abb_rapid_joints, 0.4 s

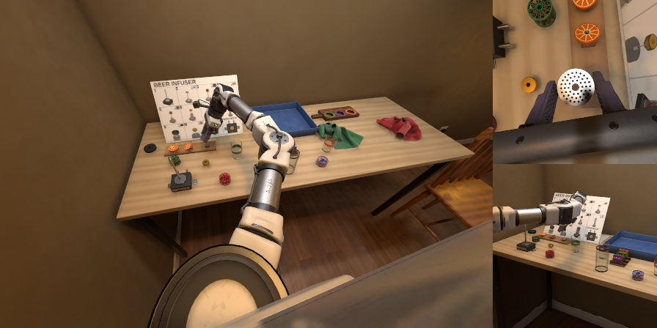R joints 40 87 -86 57 -65 83 -75, 896 -19 92, 1 51 -86, 100 0 1, 49. Torso joints 609. Camera 244 -24 598, 63 -20 -75, -30 -95 0
MoveAbsJ [39.8,87.3,-86.1,56.6,-64.8,82.6,-74.7], vmax, fine, tool0;
g_MoveTo 48.9;
Set_torso [609.5];

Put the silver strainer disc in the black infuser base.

MoveAbsJ [50.9,90.9,-83.9,82.6,-63.4,79.6,-59.2], vmax, fine, tool0;
g_MoveTo 45.0;
